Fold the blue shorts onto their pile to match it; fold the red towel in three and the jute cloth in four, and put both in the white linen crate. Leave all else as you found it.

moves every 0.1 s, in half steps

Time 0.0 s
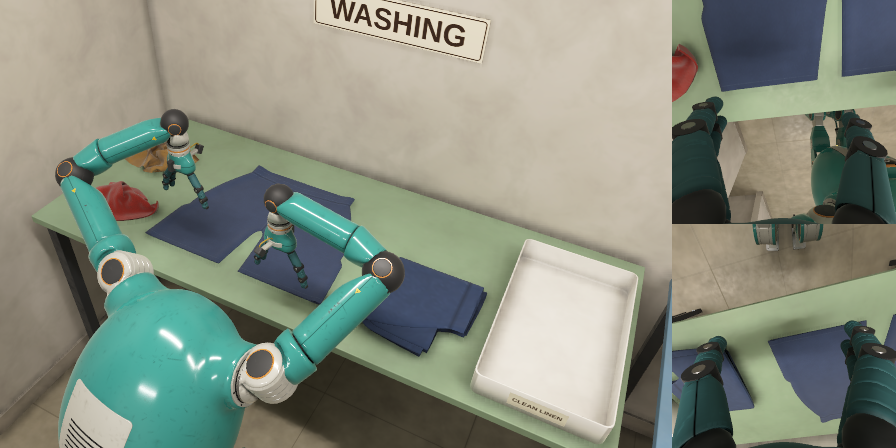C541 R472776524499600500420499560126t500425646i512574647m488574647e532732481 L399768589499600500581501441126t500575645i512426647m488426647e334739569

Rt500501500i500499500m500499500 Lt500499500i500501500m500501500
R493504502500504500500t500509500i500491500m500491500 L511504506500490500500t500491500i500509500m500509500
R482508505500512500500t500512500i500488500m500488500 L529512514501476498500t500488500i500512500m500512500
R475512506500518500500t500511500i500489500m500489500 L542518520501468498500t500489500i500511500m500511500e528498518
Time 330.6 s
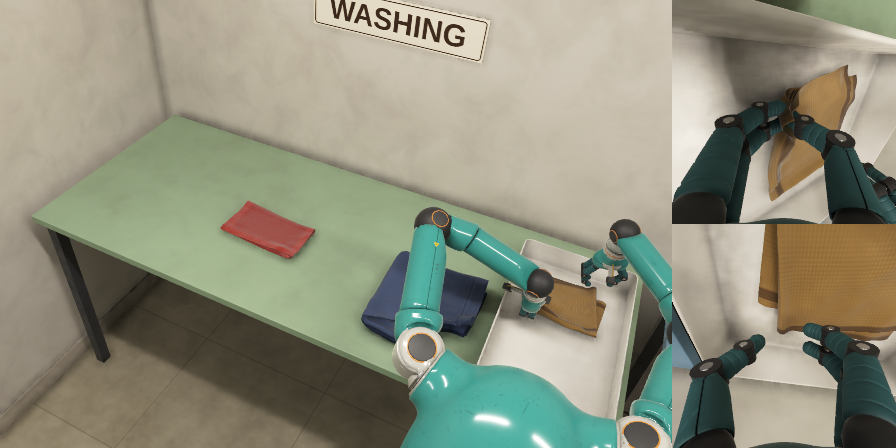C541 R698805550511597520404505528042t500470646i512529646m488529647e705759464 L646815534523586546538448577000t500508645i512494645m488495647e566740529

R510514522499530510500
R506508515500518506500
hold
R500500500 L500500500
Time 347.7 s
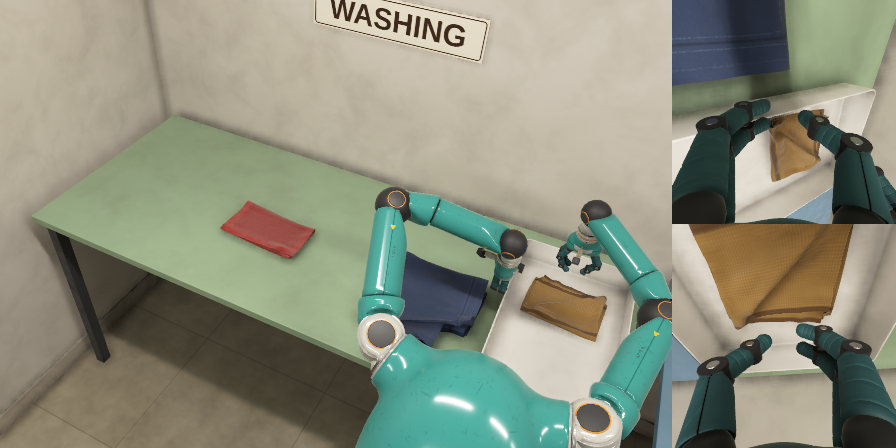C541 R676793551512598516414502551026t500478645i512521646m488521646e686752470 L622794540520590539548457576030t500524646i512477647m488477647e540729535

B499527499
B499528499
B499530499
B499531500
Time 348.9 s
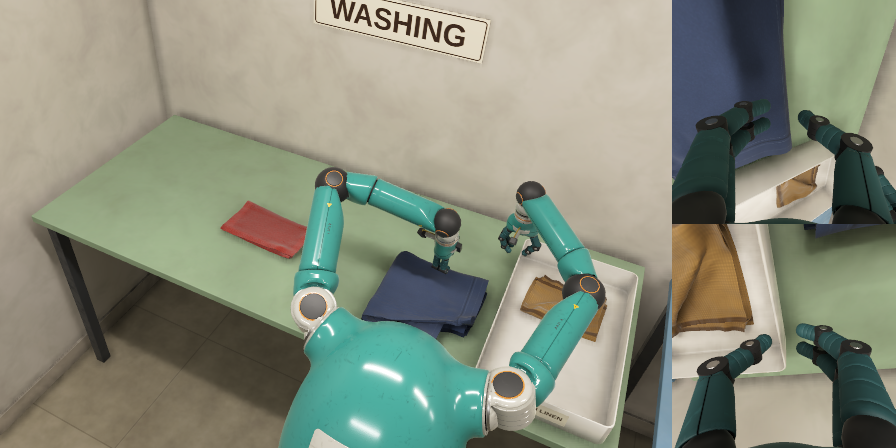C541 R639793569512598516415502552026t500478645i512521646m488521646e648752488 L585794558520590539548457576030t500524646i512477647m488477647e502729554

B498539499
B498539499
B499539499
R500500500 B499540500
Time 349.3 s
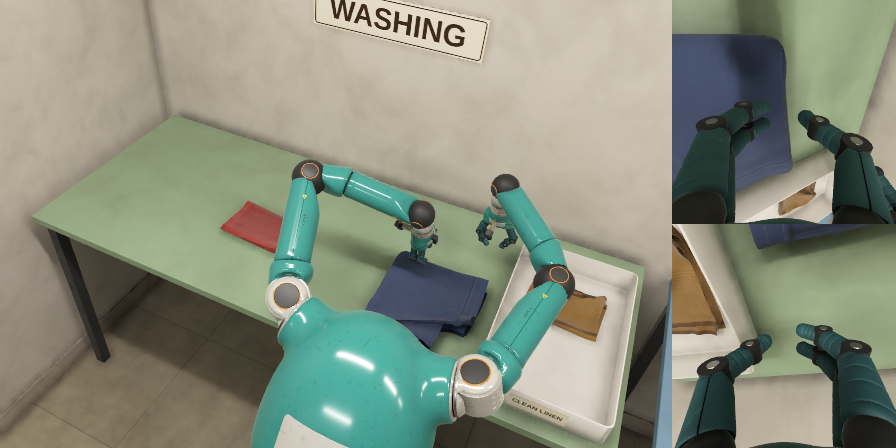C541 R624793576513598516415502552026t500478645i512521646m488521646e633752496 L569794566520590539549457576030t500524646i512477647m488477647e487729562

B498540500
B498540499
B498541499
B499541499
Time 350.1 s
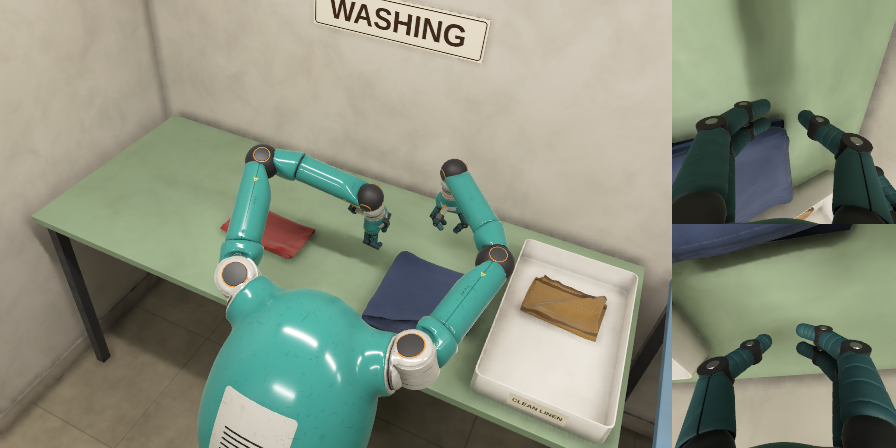C541 R592793591513598516415502552026t500478645i512521646m488521646e601752511 L538794581520590539549457576030t500524646i512477647m488477647e455729578

B499540499
B499540499
B499540499
B498539500
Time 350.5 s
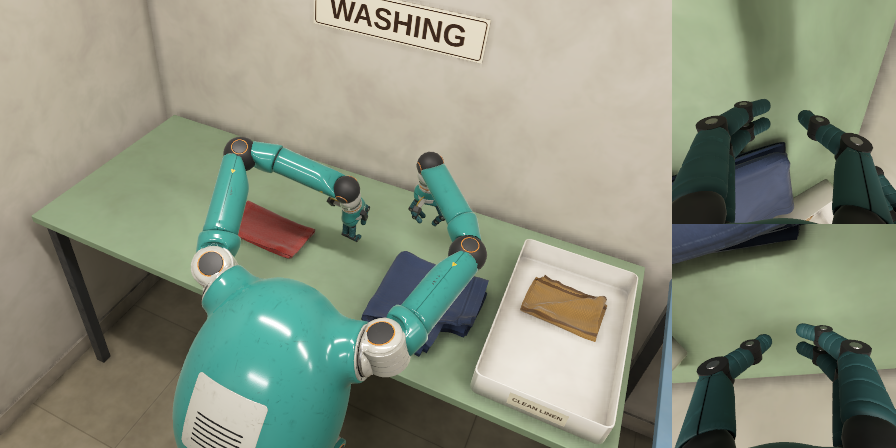C541 R577793599513598516415502553026t500478645i512521646m488521646e586752519 L523794589520590539549457576030t500524646i512477647m488477647e440729586

B498539500
B498538499
B499537499
B499537499
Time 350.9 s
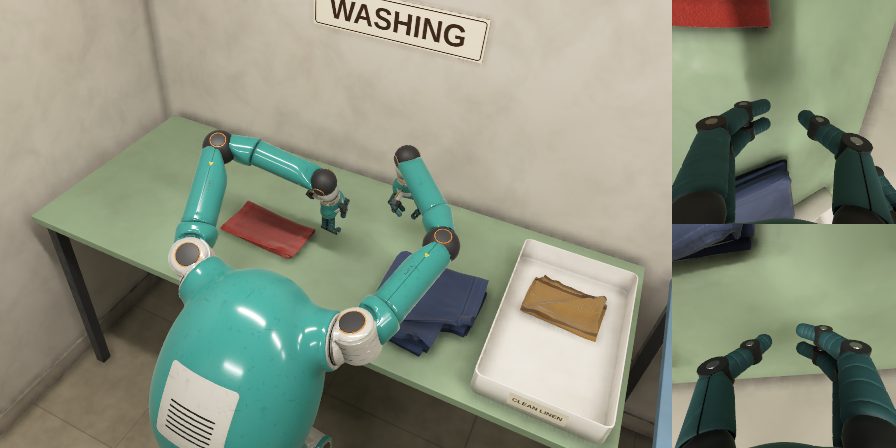C541 R562793606513598516415502553026t500478645i512521646m488521646e571752526 L508794597520590539549457576030t500524646i512477647m488477647e425729593

B499536499
B498535500
B498534500
B499533499
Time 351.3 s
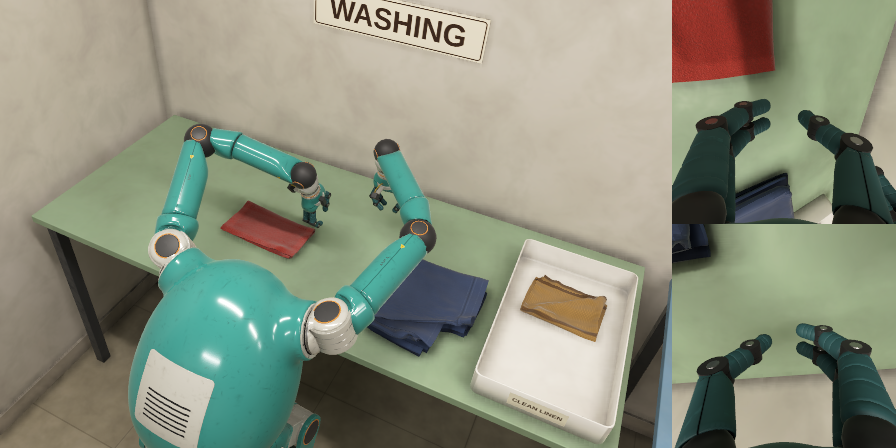C541 R550793612513598516415502553026t500478645i512521646m488521646e557752532 L495794603520590539549457576030t500524646i512477647m488477647e411729600

B499532499
B499531500
B499530500
B499529499
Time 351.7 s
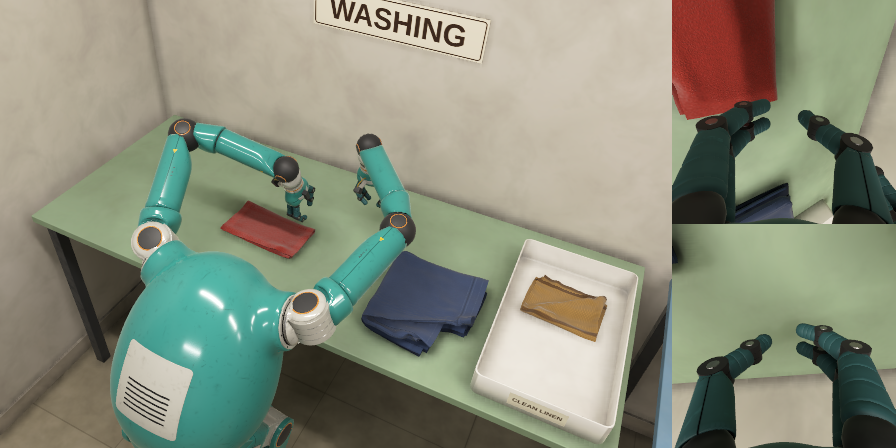C541 R536793619513598516415502553026t500478645i512521646m488521646e545752539 L482794610520590539549457575030t500524646i512477647m488477647e399729607

B499528499
B499526500
B499525500
B499524499
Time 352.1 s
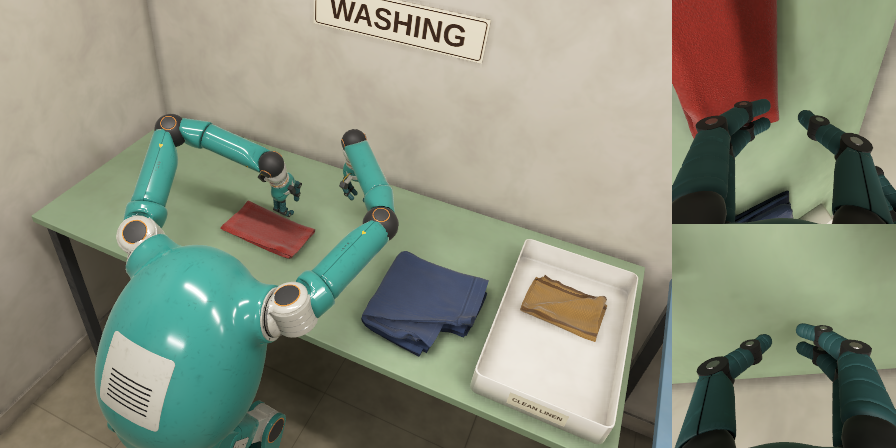C541 R526793624513598516415502553026t500478645i512521646m488521646e534752544 L471794615520590538549457575030t500524646i512477647m488477647e389729612

B499522499
B499520500
B499519500
B499518500
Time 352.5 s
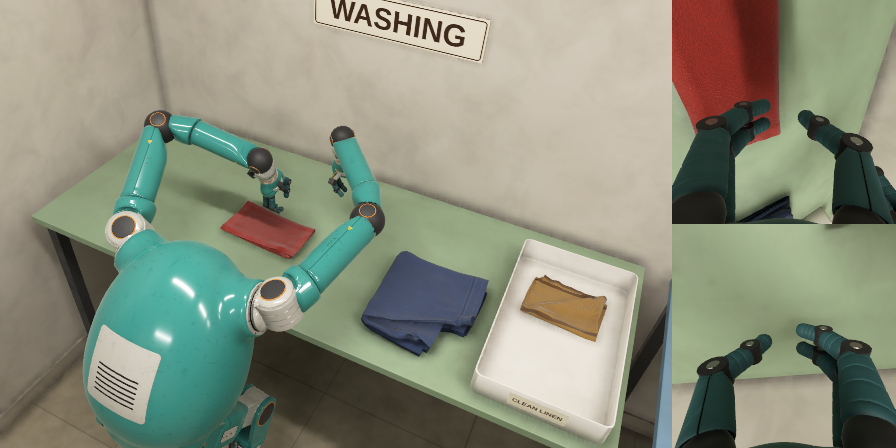C541 R518793628513598516415502553026t500478645i512521646m488521646e526752548 L464794619520590538550457575030t500524646i512477647m488477647e381729616

B499517500
B500515500
B500513499
B500511499
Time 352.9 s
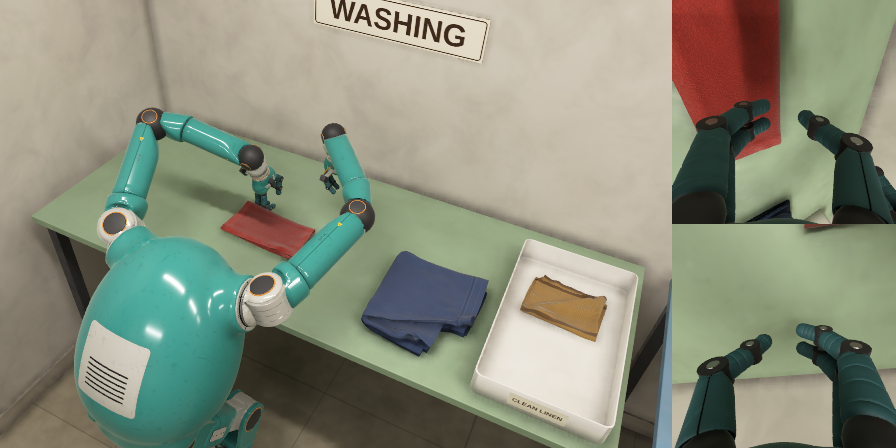C541 R512793631513598516415502553026t500478645i512521646m488521646e520752551 L458794622521590538550457575030t500524646i512477647m488477647e375729619

B499510500
B499508500
B500506500
B500505500
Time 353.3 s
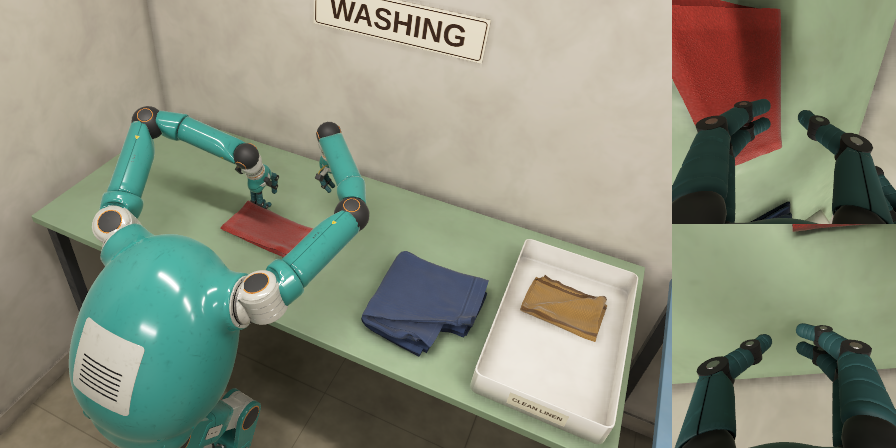C541 R508793633513598516415502553026t500478645i512521646m488521646e517752552 L454794623521590538550457575030t500524646i512477647m488477647e372729621

hold
hold
hold
hold
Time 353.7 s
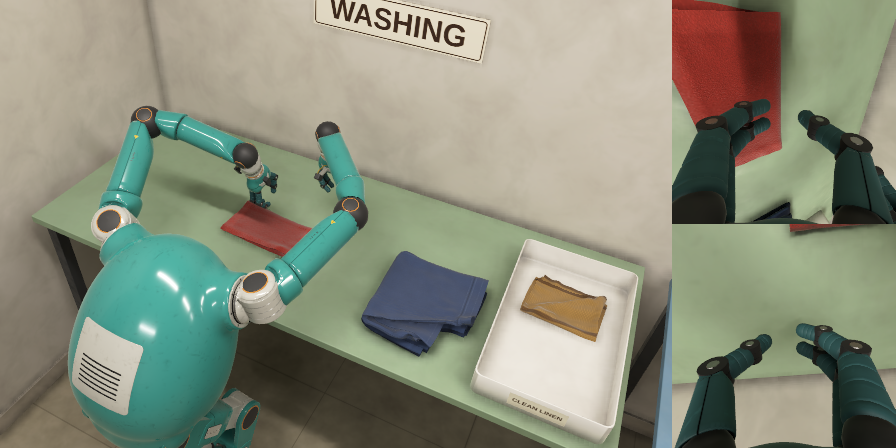C541 R508793633513598516415502553026t500478645i512521646m488521646e516752552 L454794624520590538550457575030t500524646i512477647m488477647e371729621

hold
hold
R485500487497500501500t500492500i500507500m500507500 L484500505498514506500t500506500i500493500m500494500
R470502475497498503500t500485500i500515500m500515500 L469500511496530511500t500513500i500487500m500487500
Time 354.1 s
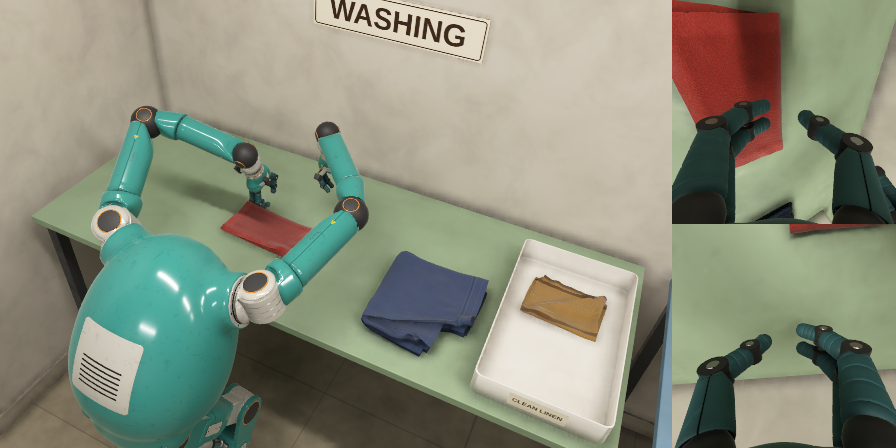C541 R507793632512598515415502553029t500477645i512522646m488522646e517752552 L453794624520591537554458573032t500525646i512476647m488476647e370730621

R463502471497498503500 L463500515498534514500t500512500
R464502469497498503500i500509500m500509500 L466502514498534514500
R466504470497498503500 L469502511496536513500
R467504472495500503500 L470502509496536513500
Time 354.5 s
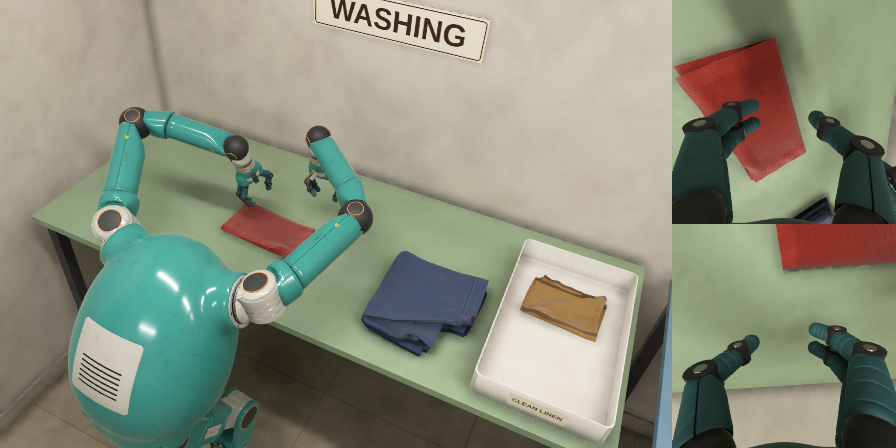C541 R499794625510599514414502552055t500463645i512535646m488535646e519753549 L445795626520594529575467557055t500537646i512465647m488465647e361732623

R468504475494500504500 L472502510498534514500
R468504475496498505500 L473504510498534514500
R469506473497498503500 L477504507498534514500e485504501
R469508473495498503500 L479504506498534514500e490500499
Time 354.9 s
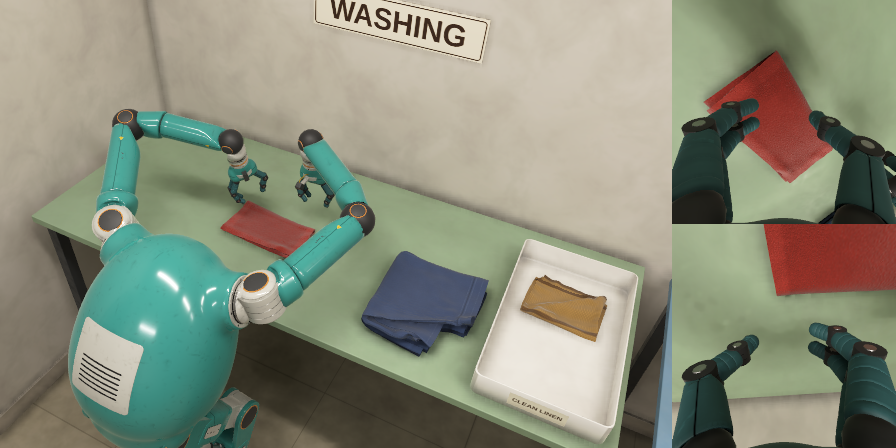C541 R492795620508599511414501551055t500463645i512535646m488535646e521753548 L439795628516596522590477536055t500537646i512464647m488464647e356734624

R470508475494498504500e504500495 L482506503495534515500
R472508476496498505500e503498497 L485508501495534515500
R472506476497498503500 L489506501498536514500
R472508476497498503500 L490506499498536514500
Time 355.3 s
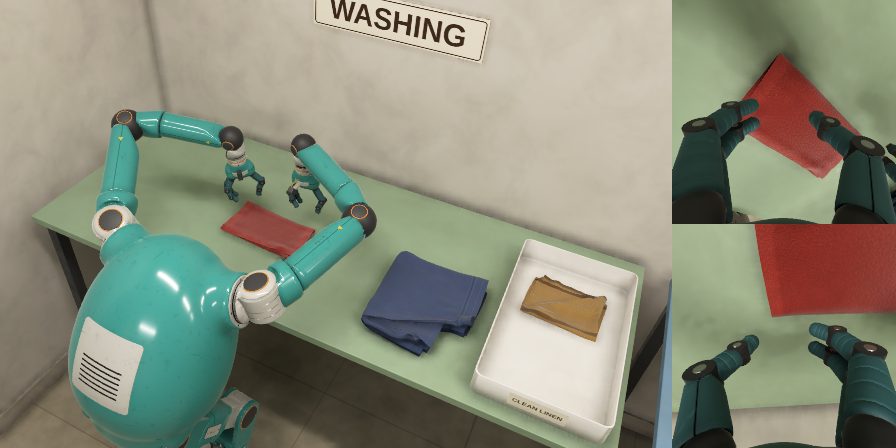C541 R485797614505600508413500550055t500463645i512535646m488535646e522753547 L436797628510598515599488511055t500537646i512464647m488464647e356735624

R473510479495500503500 L492508498496534511500
R475512479495500503500 L497510497494534511500
R473514479495500503500 L497514495493536508500
R475518479494500504500 L498518493492536506500
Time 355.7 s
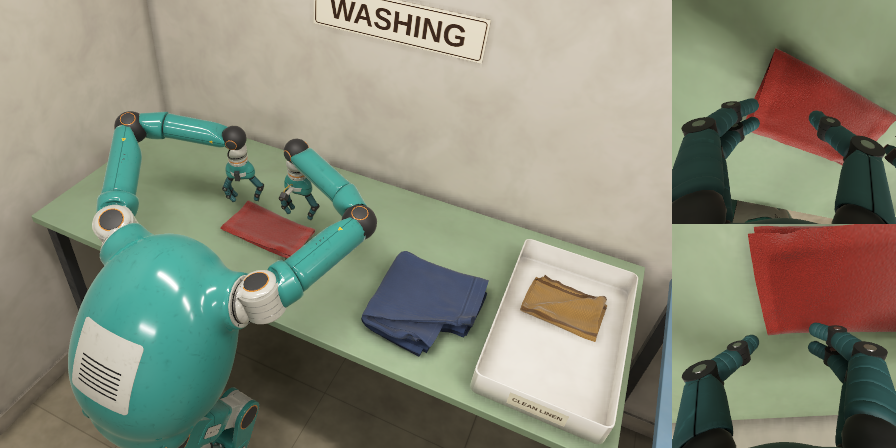C541 R480799609503600505413500550055t500463645i512535646m488535646e522755548 L434799627505599509599496485055t500537646i512464647m488464647e357737625

R475522479 L497522495492536506500
R477524480495500503500 L497524495494536506500
R479526480495500503500 L498528493494536506500
R480526483495500503500 L500526494494534506500
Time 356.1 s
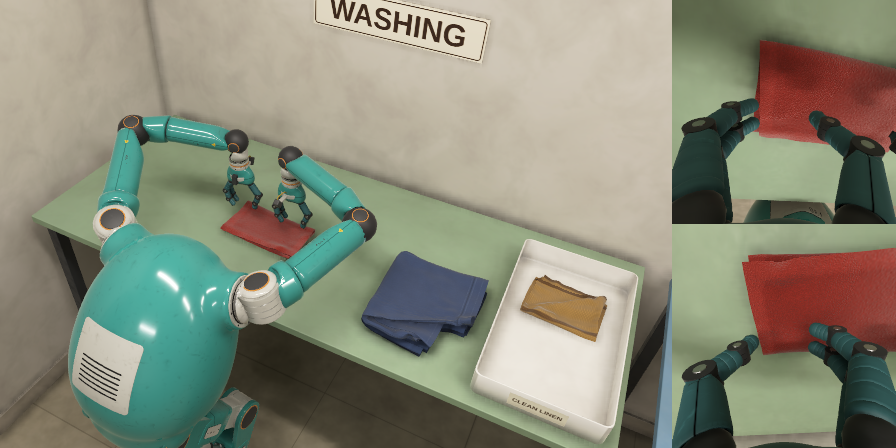C541 R475804605501600502413500550055t500463645i512535646m488535646e522758548 L434803626503600503593499462055t500537646i512464647m488464647e358741627

R489516490 L499516496494520504500e510504501
R495506496
L500500500
hold
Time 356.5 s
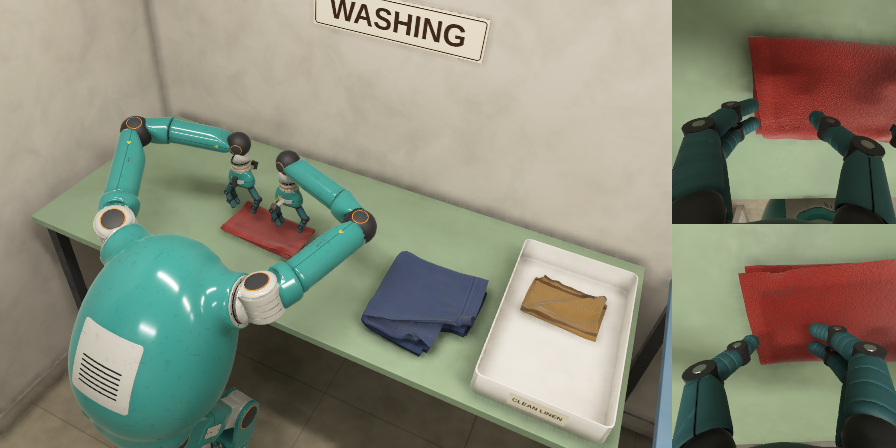C541 R473806603500600500413500550055t500463645i512535646m488535646e522759548 L434806625500600500587500451055t500537646i512464647m488464647e359742627

R500502500 L500504500
R499520502e500500500 L503518499
R497536503e503510499 L505534497
R497540503 L505536497
